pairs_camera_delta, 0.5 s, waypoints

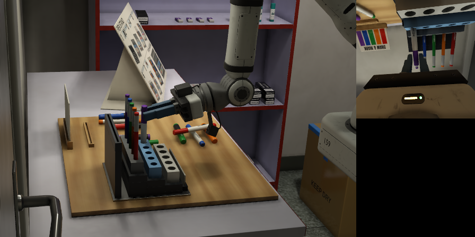R -72 -11 1360, -95 27 -15, 24 35 -90, 18. Base. Camera 630, 4 -93 -36

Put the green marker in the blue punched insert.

position x=+16 y=-7 z=+3 rotation rx=-1.9 ry=+3.0 rz=-1.4 | base forward=+0 left=+0 turn_left=+0.0
